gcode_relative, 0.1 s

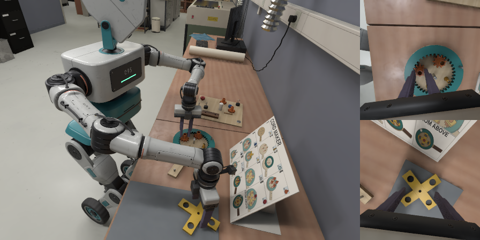R 621 -228 44, 0 0 -100, 61 -79 0, 98. L 396 118 55, 0 0 -100, 88 47 0, 29. Base. Camera 690 -639 730, -32 74 -59, 89 45 8

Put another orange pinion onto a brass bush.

T2 G91 G1 X0.5 Y5.5 Z12.6 A0.0 B0.0 C0.0 S35.2
